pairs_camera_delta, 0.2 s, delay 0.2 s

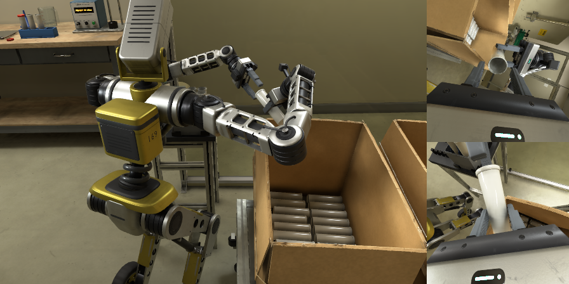R 210 -122 1244, -30 38 88, 86 -29 42, 41. L 161 -193 1288, 48 74 -46, 18 -60 -78, 56. Base. Camera 1483, -4 -86 -51

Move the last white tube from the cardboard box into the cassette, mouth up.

R: position x=+0 y=+0 z=+0 grip=-13 | L: position x=+11 y=+19 z=-11 rotation rx=+0.0 ry=+0.0 rz=+0.0 grip=-7 | base forward=+0 left=+0 turn_left=+0.0
